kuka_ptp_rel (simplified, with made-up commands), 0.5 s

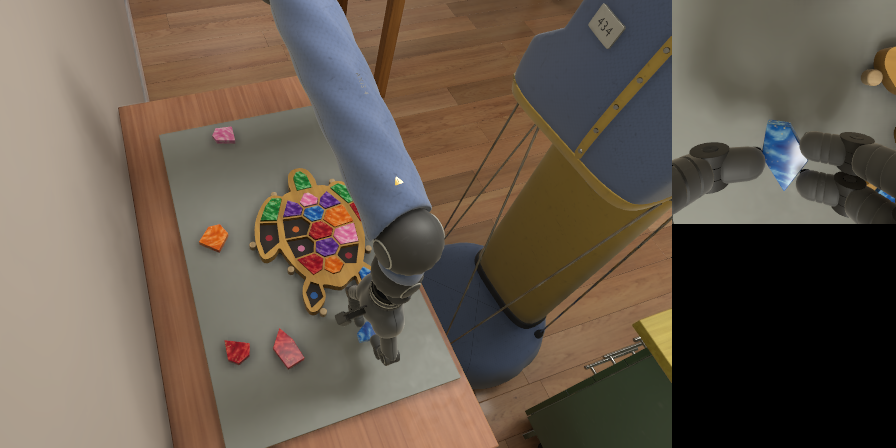R joints 92 5 -110 101 -72 -2 -81, 628 142 924, 0 -3 -100, -6 -100 3, 23, tips 0 -25 159, 15 20 160, -15 20 160. Torso joints 822. Camera 886 383 1813, -28 -46 -84, -91 42 8

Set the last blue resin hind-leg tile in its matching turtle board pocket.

PTP_REL {A1 -0.77, A2 5.93, A3 0.90, A4 0.13, A5 -0.24, A6 0.58, A7 45.73}
GRIP(7.7)
